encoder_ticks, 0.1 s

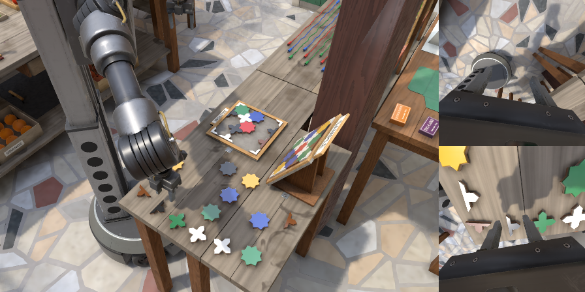R joints 45 75 -120 124 -22 -43 -113, 152 -421 857, -1 0 -100, 73 -69 -1, 45. L joints 79 64 -111 131 -68 -23 45, 318 378 984, 0 0 -100, 95 -30 0, 80. Torso joints 914. Base. Camera 192 -1136 1879, 13 65 -75, 98 -19 0
2559,2900,679,3463,1796,1557,760,45,2948,2781,782,3540,1269,1784,2564,80,914,0,0,2048

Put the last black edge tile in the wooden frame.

2505,2925,669,3431,1902,1583,707,45,2948,2781,783,3538,1269,1785,2563,80,914,0,0,2048
